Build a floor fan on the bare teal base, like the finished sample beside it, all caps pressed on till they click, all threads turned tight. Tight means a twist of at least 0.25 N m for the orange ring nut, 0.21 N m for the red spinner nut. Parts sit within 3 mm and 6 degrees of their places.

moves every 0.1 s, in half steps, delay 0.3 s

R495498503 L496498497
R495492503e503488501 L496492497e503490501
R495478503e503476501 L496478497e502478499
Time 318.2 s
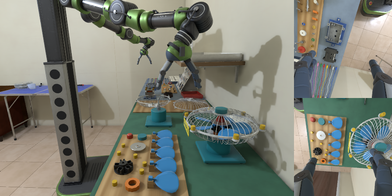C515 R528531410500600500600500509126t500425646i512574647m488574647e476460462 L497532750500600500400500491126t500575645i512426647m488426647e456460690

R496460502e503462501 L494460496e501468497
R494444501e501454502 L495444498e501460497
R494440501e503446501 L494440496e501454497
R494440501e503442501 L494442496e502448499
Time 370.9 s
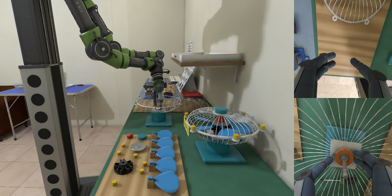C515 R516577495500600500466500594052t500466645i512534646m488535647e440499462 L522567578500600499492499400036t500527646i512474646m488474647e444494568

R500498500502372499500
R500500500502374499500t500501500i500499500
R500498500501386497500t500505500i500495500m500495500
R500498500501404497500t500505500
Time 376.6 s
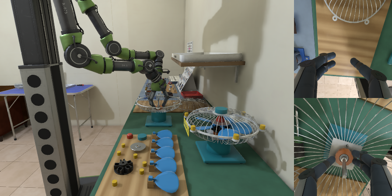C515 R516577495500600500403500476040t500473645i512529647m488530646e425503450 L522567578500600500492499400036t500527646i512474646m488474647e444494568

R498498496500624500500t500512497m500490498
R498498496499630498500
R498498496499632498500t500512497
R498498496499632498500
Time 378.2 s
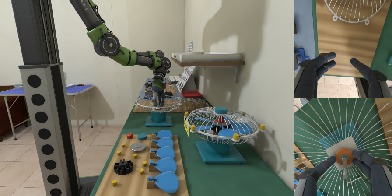C515 R515576494500600499543501590040t500473645i512531647m488531647e453493468 L522567578500600499492499400036t500527646i512474646m488474647e443494568

R499498498500374500500m500502500
R500498500499370498500i500501500m500499500
R500498500501370497500m500499500
R500500500501370497500t500499500m500499500
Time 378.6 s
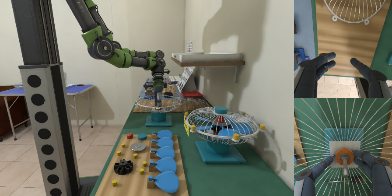C515 R516577494499600500481500598051t500467645i512534646m488535646e444497464 L523567578500600499492499400036t500527646i512474646m488474647e444494568

R500500500502370499500t500499501
R500500500500372500500i500499500
R498498501501374497500
R498498501501382497500t500505500i500495500m500495500
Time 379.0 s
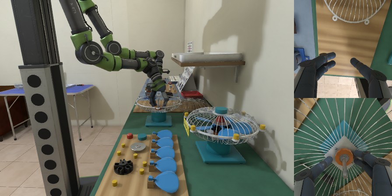C515 R516577495499600500417499555052t500465645i512535647m488534646e432501457 L522567578500600499492499400036t500527646i512474646m488474647e444494568

R500498500501400497500
R502498499501424497500t500505500i500495500m500495500
R500498500501456497500t500505500i500495500m500495500
R499498498502480499500t500505500i500495500m500495500
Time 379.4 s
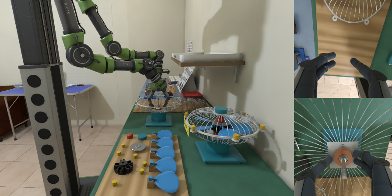C515 R516577495499600500401499487046t500468646i512531647m488531646e425503451 L522567578500600499492499400036t500527646i512474646m488474647e444494568

Rt500505500i500495500m500501500
R499498498500508500500t500504499i500497499m500497499
R499500498500532500500t500508497i500494498m500493498
R498500496500560500500t500510497i500492498m500491498
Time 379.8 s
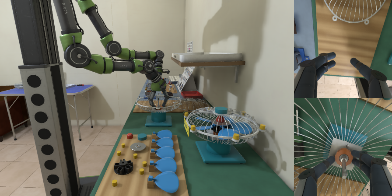C515 R516576495500600500405500468039t500472646i512528647m488529647e424503450 L522567578500600499492499400036t500527646i512474646m488474647e444494568

R498500496500588500500t500508497i500493498
R498498496500608500500t500508498
R498498496500622500500
R498498496499628498500
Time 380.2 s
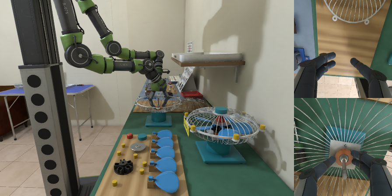C515 R516577495500600500400500497037t500474645i512527646m488528646e426503451 L523567578500600500492500400036t500527646i512474646m488474647e444494568

R498498496499632498500
R498498496497632499500
R498498496498632501500t500509498i500492498m500490498
R498498496498632501500t500510497i500490498m500489498
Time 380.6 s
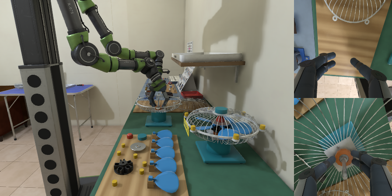C515 R516577495500600500425500566037t500474645i512527646m488529646e433501458 L522567578500600499492499400036t500527646i512474646m488474647e444494568

R496498497500632500500t500511497i500489498m500488498
R496498497500628500500m500487497
R498498496501612502500
R498498496501586502500i500489497
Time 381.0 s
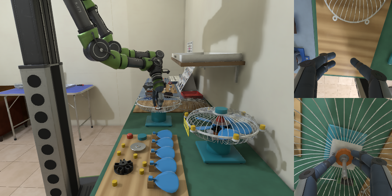C515 R515577495501600500495500600037t500475645i512528646m488529647e445497465 L522567578500600499492499400036t500527646i512474646m488474647e444494568

R497498495501552502500
hold
hold
hold
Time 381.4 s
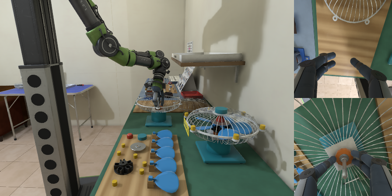C515 R515576495500600499548501588036t500475645i512528647m488529647e453493468 L522567578500600499492499400036t500527646i512474646m488474647e444494568

Rt500504499i500491498m500490498
R496500497500500500500t500499501i500497500m500497500
Rt500498501i500498500m500499500
Rt500499501i500497500m500498500
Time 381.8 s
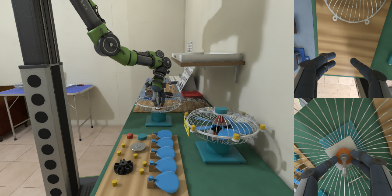C515 R515576495500600499551501586027t500481643i512525646m488525646e454493468 L522567578500600499492499400036t500527646i512474646m488474647e443494568

R496504497t500504499i500494499m500494499
Ri500493499
R496506497503496501500t500499500i500496500m500497500
R497508495503490501500t500491501i500503500m500504500
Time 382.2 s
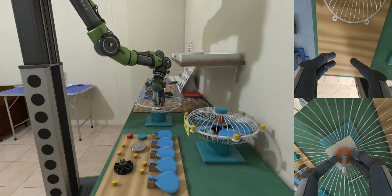C515 R515575495501600498551501586028t500480644i512525646m488525646e453493468 L523567578500600499492499400036t500527646i512474646m488474647e444494568

R497508495503472501500t500485502i500508501m500509501
R497508495503450501500t500485502i500510501m500510501
R498506496501418502500i500509501m500510501
R499504498501392502500t500496500i500506500m500505500
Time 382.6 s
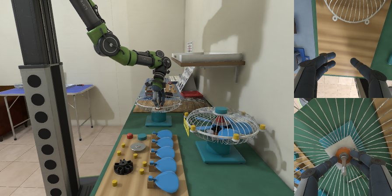C515 R516576494501600499546501589036t500474645i512527646m488527646e453493468 L522567578500600499492499400036t500527646i512474646m488474647e444494568

R500498500500376500500t500499500i500502500m500501500
R500498500500372500500i500499500m500499500
R500498500499370498500
R500500500501370497500
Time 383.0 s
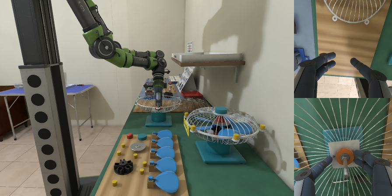C515 R516577494500600500491500600054t500465646i512536647m488535647e445497465 L523567578500600499492499400036t500527646i512474646m488474647e444494568

R500502500502370499500
R500502500502370499500
R500504500502372499500
R498504501501376497500t500503500i500497500m500497500
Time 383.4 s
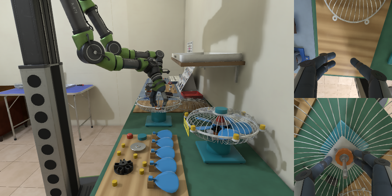C515 R516577495499600500423500564053t500465646i512535647m488534647e433501458 L522567578500600499492499400036t500527646i512474646m488474647e444494568

R500502500501392497500t500505500i500495500m500495500
R500500500501410497500t500505500i500495500m500495500
R500500500501442497500t500505500i500495500m500495500
R499500498501470497500t500505500i500494500m500495500
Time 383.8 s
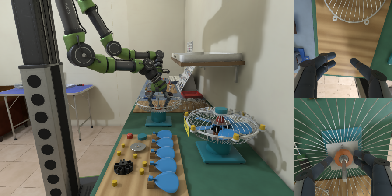C515 R516578495499600500400499494048t500467646i512532647m488532647e426503451 L522567578500600499492499400036t500527646i512474646m488474647e444494568

Rt500505500i500494500m500495500
Rt500505500i500499500m500500499
Rt500506498i500495498m500495498
Rt500513496i500490497m500489497
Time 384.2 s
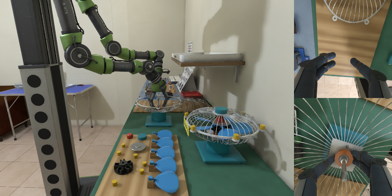C515 R516578495500600500405500469039t500472646i512528647m488529647e425503450 L522567578500600500492499400036t500527646i512474646m488474647e444494568

Rt500519493i500484495m500483496
hold
R498498496500518500500i500484496m500483496
R498498496500542500500t500518494
R498498496500560500500
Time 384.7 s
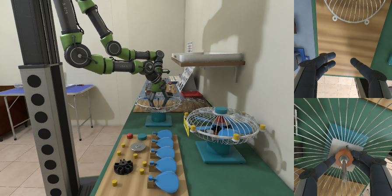C515 R516578495500600500405500469036t500474645i512527646m488528646e425503450 L523567578500600499492499400036t500527646i512474646m488474647e444494568

R498498496500566500500
R501498497499556498500
R499498498499542498500
R499498498501526497500
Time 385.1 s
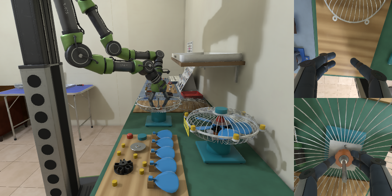C515 R516578495500600500400500492036t500474645i512526646m488528646e426503451 L522567578500600499492499400036t500527646i512474646m488474647e444494568

R499498498500498500500
hold
hold
hold
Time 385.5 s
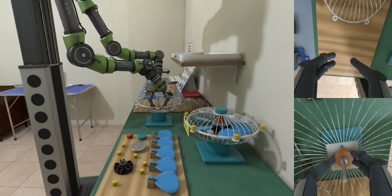C515 R516578495500600500401500515036t500474645i512526646m488528646e427503452 L522567578500600499492499400036t500527646i512474646m488474647e444494568

hold
R499498498500512500500
R498498496500522500500
R499498498499522498500
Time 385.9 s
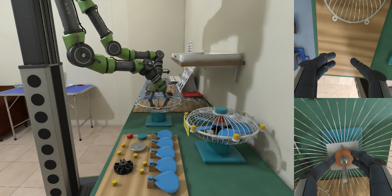C515 R516578495500600500401500510036t500474645i512526646m488528646e427503452 L522567578500600499492499400036t500527646i512474646m488474647e444494568

hold
hold
hold
hold
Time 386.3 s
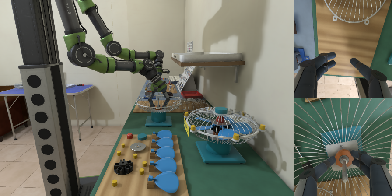C515 R516578495500600499402500520036t500474645i512526646m488528647e428503453 L522567578500600499492499400036t500527646i512474646m488474647e444494568

Rt500510497i500492498m500491498
Rt500499500i500499500m500499500
Rt500498500i500501500m500501500
Rt500497500i500503500m500502500
Rt500497500i500504500m500503500
Rt500494500i500506500m500506500
Ri500505500m500505500
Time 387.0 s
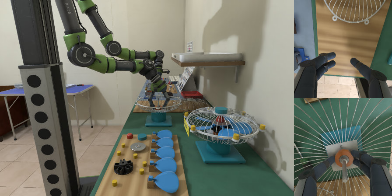C515 R516578495500600499402500521041t500472645i512529647m488530647e428503453 L522567578500600500492499400036t500527646i512474646m488474647e444494568

Rt500496500m500502500
Ri500501500
Rm500499500
hold
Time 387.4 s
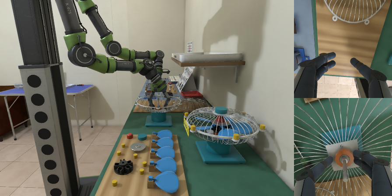C515 R516578495500600499402500521052t500466645i512534647m488535647e428502453 L522567578500600499492499400036t500527646i512474646m488474647e444494568

hold
R496488497
R496468497
R497440499
R500414500
R499406498
R496414493501502502500
